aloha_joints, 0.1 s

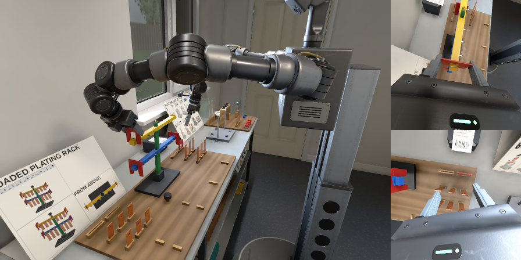R joints 98 23 -116 93 -57 -9 142, 616 -179 227, 30 6 -95, 28 -96 2, 76. L joints 104 34 -133 52 -39 69 39, 656 323 343, -6 -67 -74, -100 8 0, 63. Torso joints 850. Base. Camera 195 1021 654, 28 -89 -36, -95 -30 1
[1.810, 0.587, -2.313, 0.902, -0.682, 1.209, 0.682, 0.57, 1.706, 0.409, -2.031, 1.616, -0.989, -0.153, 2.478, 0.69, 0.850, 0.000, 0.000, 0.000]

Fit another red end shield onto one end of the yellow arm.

[1.768, 0.587, -2.297, 0.892, -0.665, 1.186, 0.675, 0.48, 1.707, 0.410, -2.031, 1.618, -0.989, -0.154, 2.479, 0.69, 0.850, 0.000, 0.000, 0.000]
